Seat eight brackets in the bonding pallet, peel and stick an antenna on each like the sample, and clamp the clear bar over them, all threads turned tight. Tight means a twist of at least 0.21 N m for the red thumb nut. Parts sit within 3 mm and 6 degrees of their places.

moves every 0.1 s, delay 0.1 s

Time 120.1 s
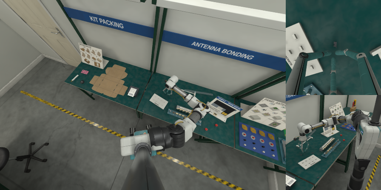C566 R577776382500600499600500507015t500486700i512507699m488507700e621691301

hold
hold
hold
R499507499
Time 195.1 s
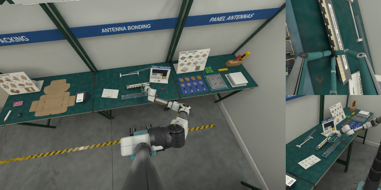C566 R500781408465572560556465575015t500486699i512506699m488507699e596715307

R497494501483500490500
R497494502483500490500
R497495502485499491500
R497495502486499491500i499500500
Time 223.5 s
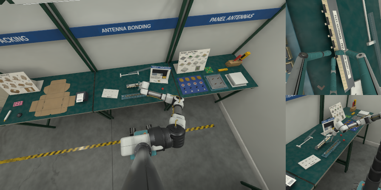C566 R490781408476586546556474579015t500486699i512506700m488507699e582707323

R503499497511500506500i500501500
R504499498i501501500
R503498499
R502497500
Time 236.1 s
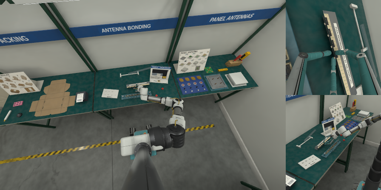C566 R482781406469576557558468575015t500486699i512507699m488507699e582710321

R497495501489500494500
R497495502490500495500
R497496501491500495500
R498497501493500496500
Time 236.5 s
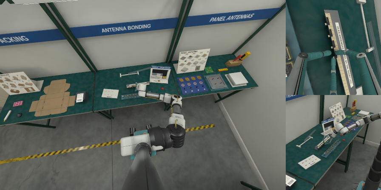C566 R481781406475584547556473578015t500486699i512507699m488507699e577705326

hold
hold
hold
hold
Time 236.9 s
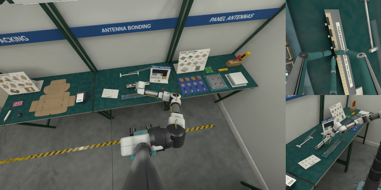C566 R481780406477588542555476580015t500486699i512507699m488507699e575703329

R499499499
hold
R499500499503500501500
R499502498506500503500i499501500
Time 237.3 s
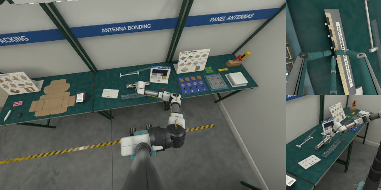C566 R481780406478588542555476580015t500486699i512507699m488507699e575703329

R500503497510500506500
R501504495513501509500e519518479
R501504495513503512500e520522475
R500504495511506513500e517523474
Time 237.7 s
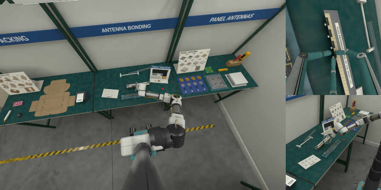C566 R481781407473583549557473577015t500486699i512507699m488507699e578706325

R499502495505508512500i499499500e510518480
R498500496499510510500e504511489
R498497497495510508500
R498497497494510506500
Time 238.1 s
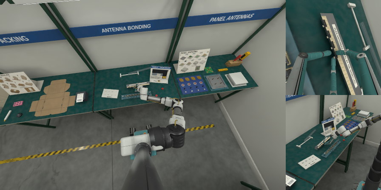C566 R481782406467575557566475571016t500486699i512508700m488507699e582712319

Ri499499500
R499497497497505502500i500499500
hold
R499498499
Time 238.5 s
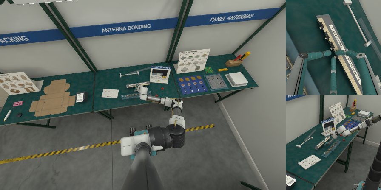C566 R481781406468576556573482566015t500486699i512507700m488507699e581713319

hold
hold
hold
R498498500498502499500
R498498500496504499500
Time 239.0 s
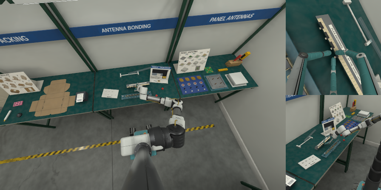C566 R481781405469577556574483565015t500486699i512507700m488507699e581713319

R498497501492504498500
R498497501489503498500
R499496502487501498500i500501500
R498496502486500498500
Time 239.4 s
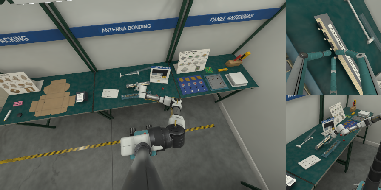C566 R480781406472582550576487563015t500486699i512506700m488507699e578712321

R498496502486500498500
R498496502487500498500i499500500
R498497501489500498500
R498497501491500498500
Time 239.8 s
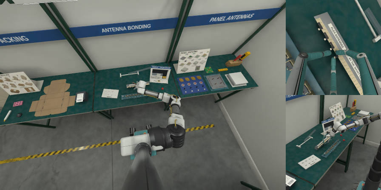C566 R480780406474589538576495565016t500486699i513507700m488507699e575707326

Re494491508
hold
Ri498498499
hold
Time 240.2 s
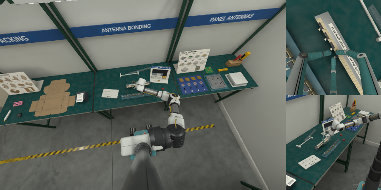C566 R480780406475591533576498565016t500486699i513508700m488507699e572705329

hold
hold
R499498499i498499500
hold
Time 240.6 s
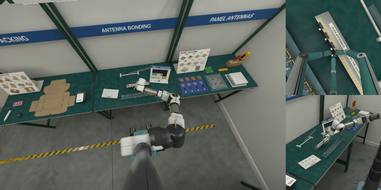C566 R480780406475591532576498565015t500486699i513507699m488507699e572704329

hold
R499499499
Ri499500500
hold
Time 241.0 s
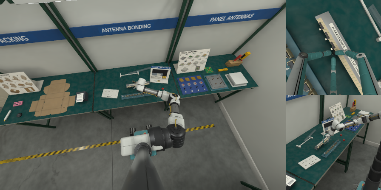C566 R480780406475591532576498565014t500486699i511506699m488507699e572704329

hold
R500497499i499501500
R500494499
R500490499i500501500
R499488498502499500500i501500500
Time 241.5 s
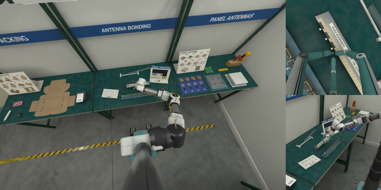C566 R480779406475591532576498565014t500486699i511507699m488507699e572704329

R495490495512496501500
R492494492524492501500
R489498487533490501500
R487499486537489501500e520533466
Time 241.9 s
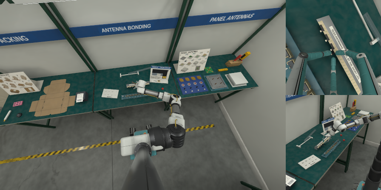C566 R479776406473586543573489568015t500486699i512507699m488507699e575705327

R487504486535490500500e513533465
R488508488530492500500
R491508491520494500500
hold
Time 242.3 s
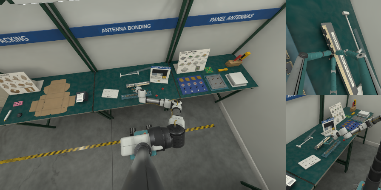C566 R475777404467566568566465566015t500486699i512507699m488507699e580716317

R497502497505498500500
hold
hold
hold
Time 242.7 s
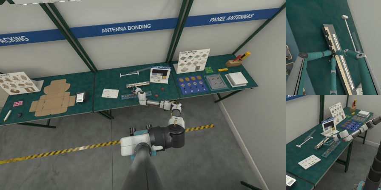C566 R474778404466561571565461565015t500486699i512507699m488507699e580719314

R500502500
R500506501500501499500
R499509502
R498509502
R497506502
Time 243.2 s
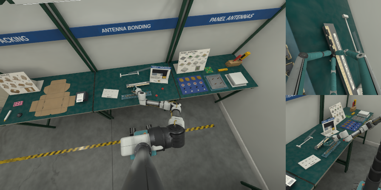C566 R474779404466562571565460565015t500486699i512507699m488507699e579720313

R497504502
R497502502
R496500501
hold
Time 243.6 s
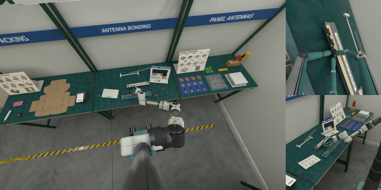C566 R474782405467562571565460565015t500486699i512507699m488507699e577721313

hold
R499499500
hold
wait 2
R498497501494500497500
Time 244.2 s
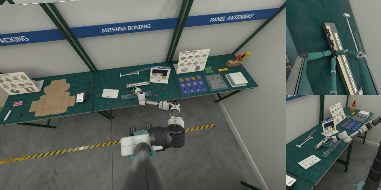C566 R473782405467562571565460565015t500486699i512507699m488507699e577721313

R497496502487500494500e494479524
R496494503483500492500e490472532
R496495502482500492500
R497495501483500492500
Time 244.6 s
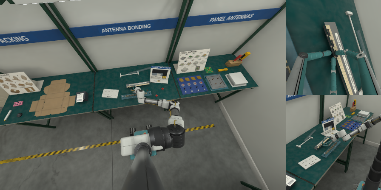C566 R473781406470569565563464568015t500486699i512507699m488507699e575716318

R498495501484500493500
R498495501486500493500
R497496501487500494500
R496496501490500495500
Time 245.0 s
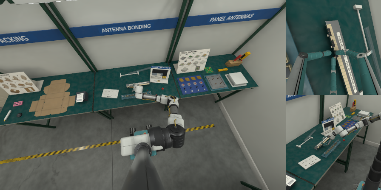C566 R473781406475582552561471574015t500486699i512507700m488507699e571709326

R497497500492500496500
hold
Ri499499500
hold
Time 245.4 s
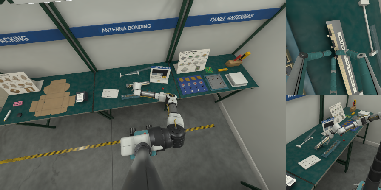C566 R472781406479587544560476576016t500486699i512508700m488507699e567706329

Ri499498500
hold
hold
R499499499
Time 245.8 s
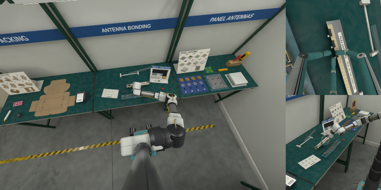C566 R472780406480588543560476577016t500486699i512508700m488507699e566706329

Ri499498499
R500498499504500502500
R501498498508500504500i499497499e513506492
R502499498513500506500i499499500
R502499497514500507500i500501500
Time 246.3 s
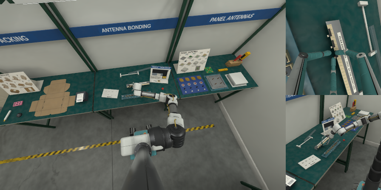C566 R473780406478585547560474575015t500486699i512505699m488507699e568707328

R503499498511500505500
R503498499
R503498500
R503497500
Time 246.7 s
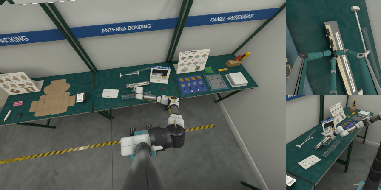C566 R473780406474578556562469572015t500486699i512507699m488507699e572710324

R502496499
R502493499
R501490498
R500488498
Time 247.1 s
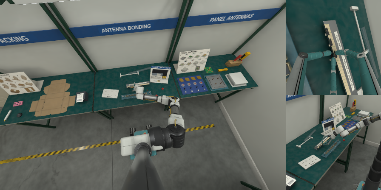C566 R474779406473578557562469572015t500486699i512507699m488507699e574710324

R499490498
hold
hold
hold
